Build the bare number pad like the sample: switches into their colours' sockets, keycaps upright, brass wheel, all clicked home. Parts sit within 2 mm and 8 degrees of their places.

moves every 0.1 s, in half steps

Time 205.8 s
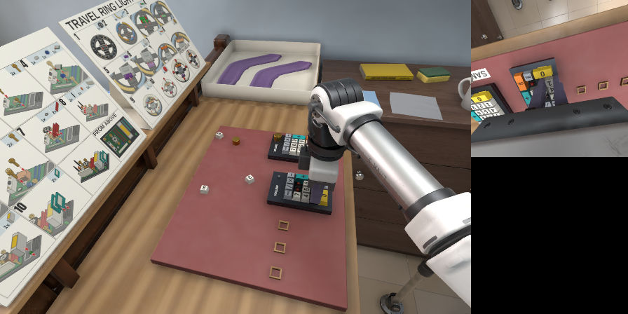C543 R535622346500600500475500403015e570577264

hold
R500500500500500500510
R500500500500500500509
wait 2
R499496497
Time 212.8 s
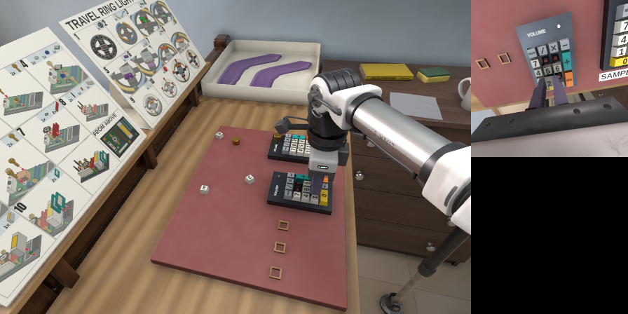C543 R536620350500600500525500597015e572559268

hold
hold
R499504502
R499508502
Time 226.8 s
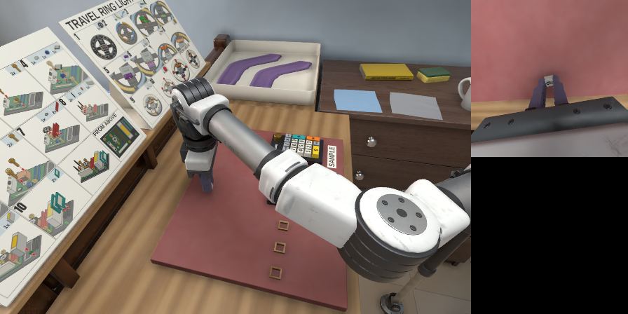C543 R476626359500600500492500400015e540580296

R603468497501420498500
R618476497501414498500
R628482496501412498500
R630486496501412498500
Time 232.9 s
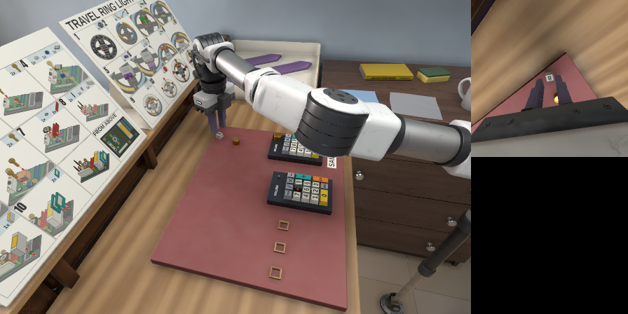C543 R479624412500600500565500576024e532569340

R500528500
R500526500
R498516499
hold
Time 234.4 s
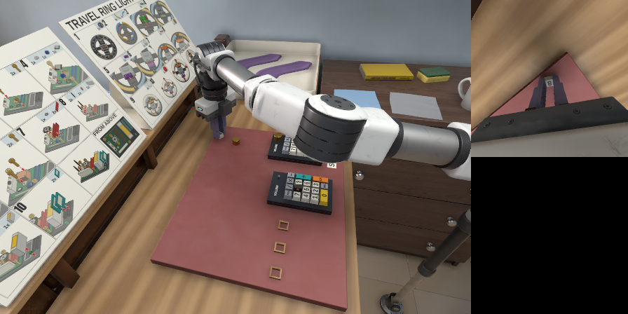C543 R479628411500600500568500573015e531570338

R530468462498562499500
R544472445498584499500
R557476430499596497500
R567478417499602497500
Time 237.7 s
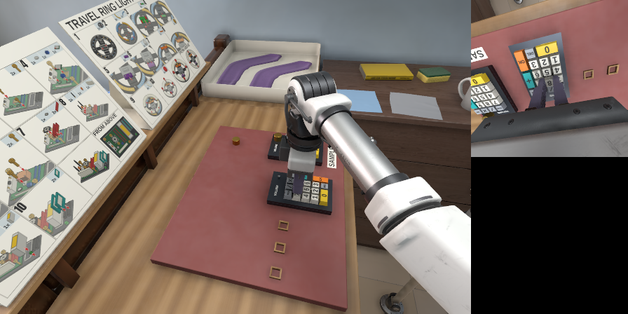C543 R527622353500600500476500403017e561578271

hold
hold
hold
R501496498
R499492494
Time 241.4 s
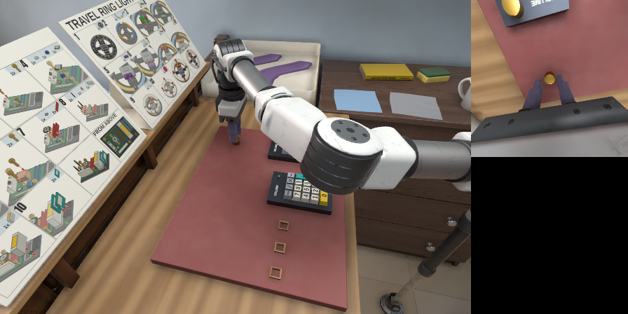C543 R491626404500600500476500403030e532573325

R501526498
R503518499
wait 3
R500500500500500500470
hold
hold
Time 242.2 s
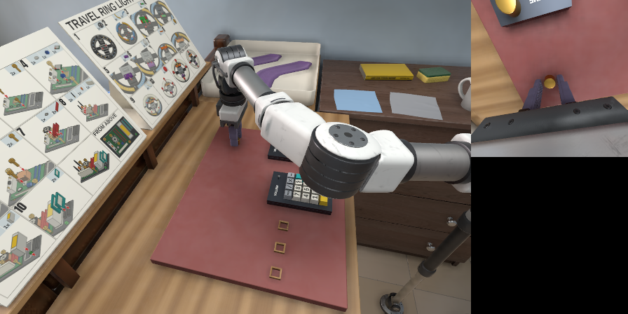C543 R491628404500600500476500403030e532575324

hold
hold
hold
hold
hold
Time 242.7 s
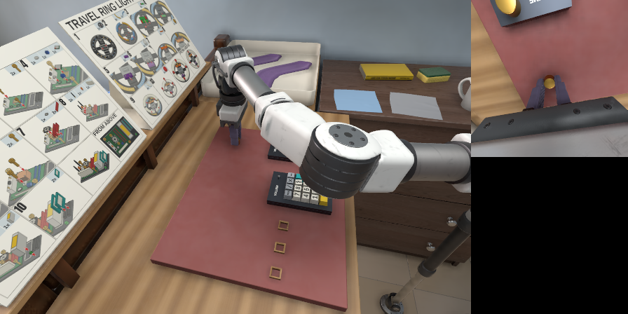C543 R491628404500600500476500403021e532575324

R503490492
R513472477
R531460451
R551462423
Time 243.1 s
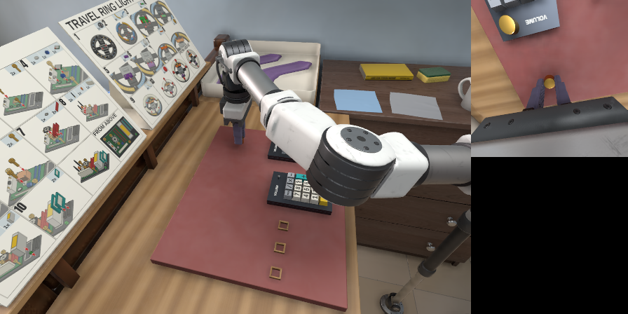C543 R495623397500600500476500403021e533572319

R564472401
R570480391
R572488389
R571496394
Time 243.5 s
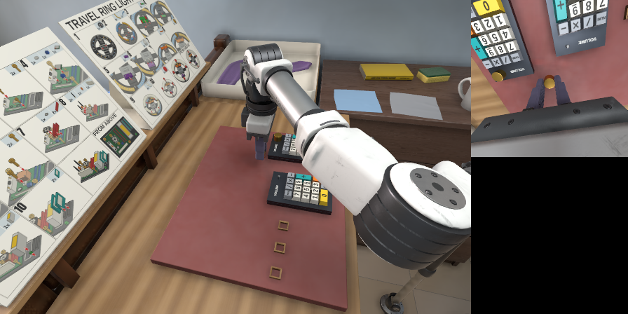C543 R508619378499600500476500403021e543569296

R560504410
R543512435
R524514463
R510510485
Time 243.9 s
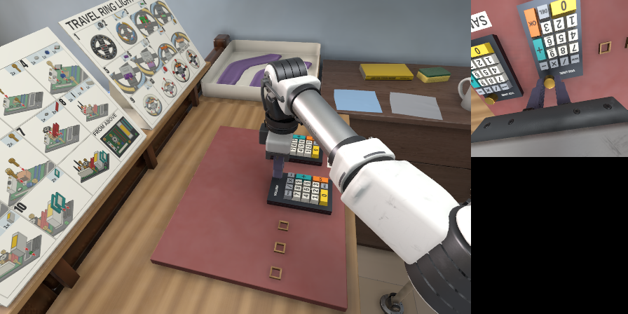C543 R517621364500600500476500403021e552570282

hold
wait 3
R502502501
R502506501
R502510501
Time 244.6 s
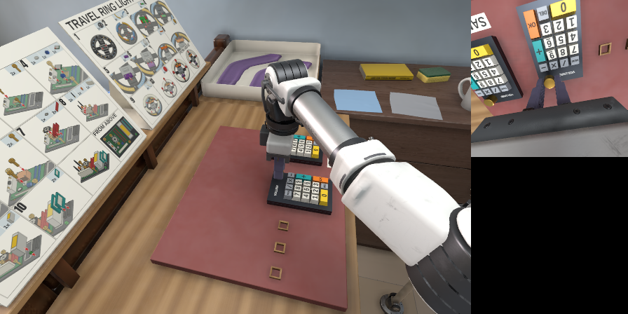C543 R517621364500600500476500403021e552571281

R500510500
R500508500
R500508500
R500506500
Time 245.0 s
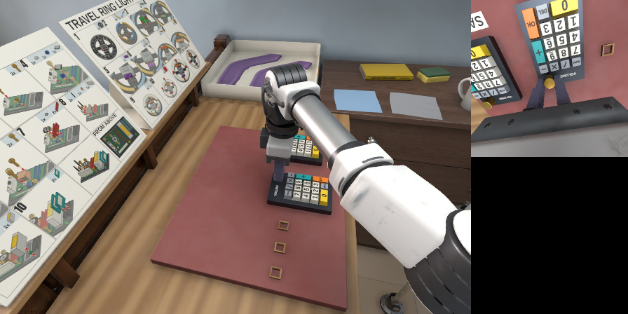C543 R517623364500600500476500403021e552572281

hold
hold
R500500500500500500510
hold
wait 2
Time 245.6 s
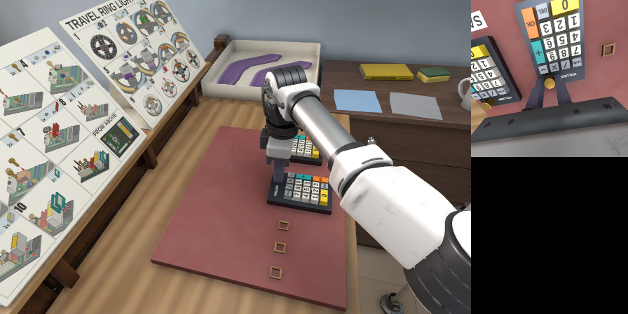C543 R517624364500600500476500403030e552572281

hold
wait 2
R500490500
R501480506
R505480518
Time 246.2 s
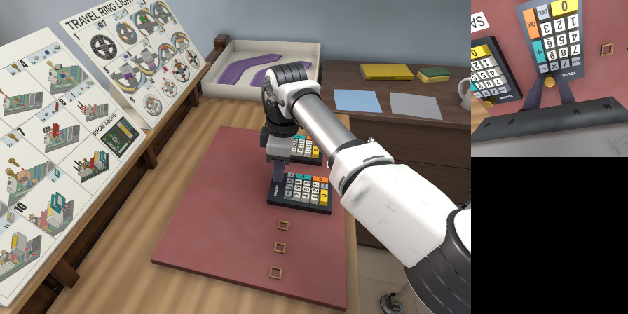C543 R518622364500600500476500403031e552571281

R507490529
R506502523
R502510511
R502522501
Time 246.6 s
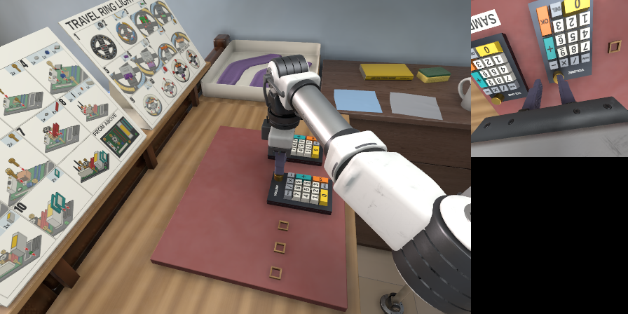C543 R519621368500600500475500403031e549570285

R500530500
R500532500
hold
hold
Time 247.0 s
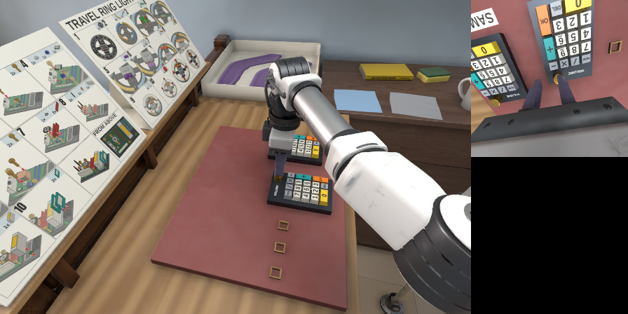C543 R519622368498600499476498403031e549570285

R500498500502500497539
R502466501
R510428499
R523400494
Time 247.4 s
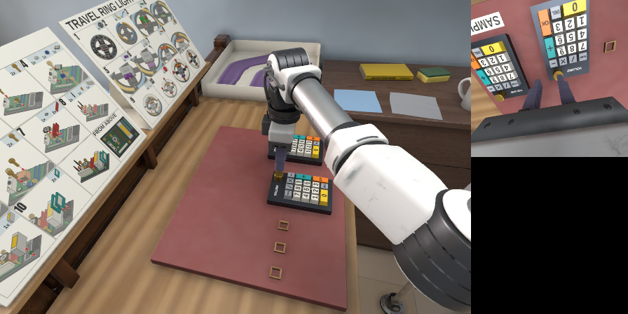C543 R519615368500600499476499403031e550567285

R546392485
R567396480
R578410477
R578428477
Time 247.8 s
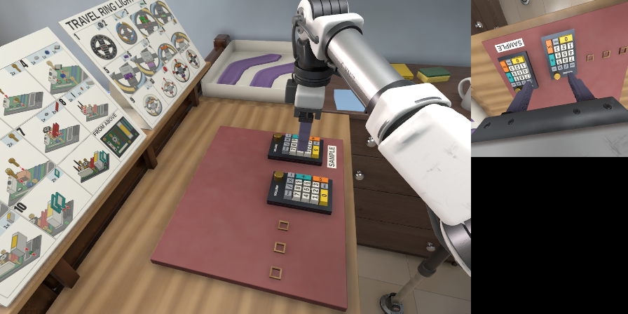C543 R531594365499600500476500403070e557558281

R559452484e531474482
R537472488e522482488
R518488495
hold
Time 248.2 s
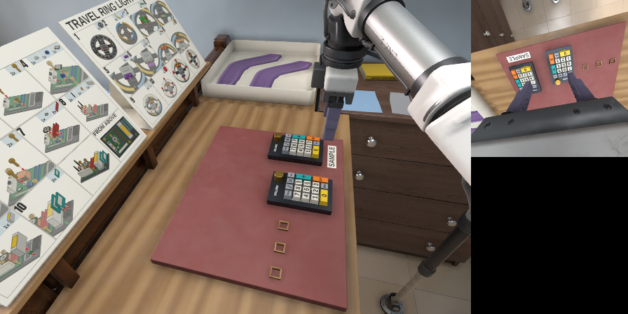C543 R540587362499600500475500403070e562554279

hold
hold
hold
hold
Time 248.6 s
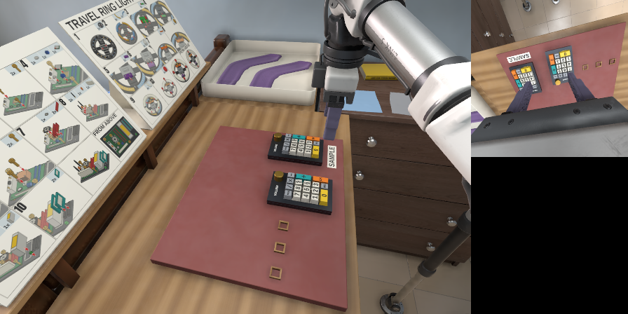C543 R540587362500600500475500403070e562554279

hold
hold
hold
hold
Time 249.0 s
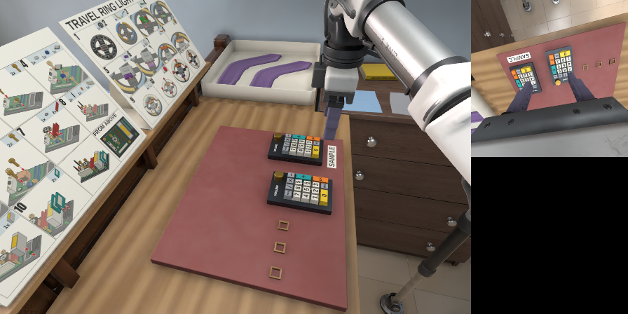C543 R540587362500600500475500403070e562554279

done
